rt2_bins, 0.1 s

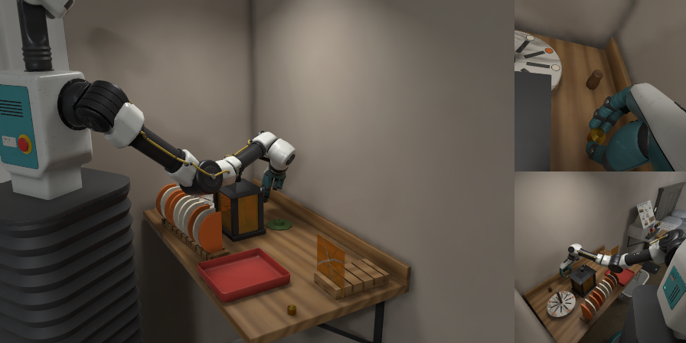R 591 -324 78, -9 18 -98, 88 47 0, 14, tips 15 32 124, 24 61 125, 6 62 125, -10 41 57, -22 41 51. Base. Camera -804 -1035 666, 84 45 -30, 47 -88 -1

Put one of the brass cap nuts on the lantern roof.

0 128 128 129 128 128 128 254 128 128 128 128 128 128 128 128 128 128 128 128 128 128 128 128 128 128
